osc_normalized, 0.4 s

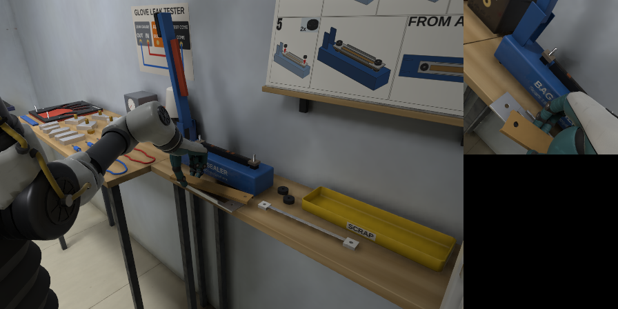R 475 -296 29, 1 -6 -100, 88 -47 3, 26, tips 15 26 124, 24 66 125, 7 67 125, -10 43 56, -22 42 51. Base. Camera -236 -478 424, 91 9 -41, 8 -100 -3

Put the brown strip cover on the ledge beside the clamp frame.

[-0.003, 0.001, -0.032, 0.000, 0.000, 0.000, 0.77, 0.008, 0.004, 0.001, 0.000, 0.000, 0.000, 0.000, 0.000, 0.000, 0.000, 0.000, 0.000, 0.000, 0.000, 0.000, 0.000, 0.000, 0.000]
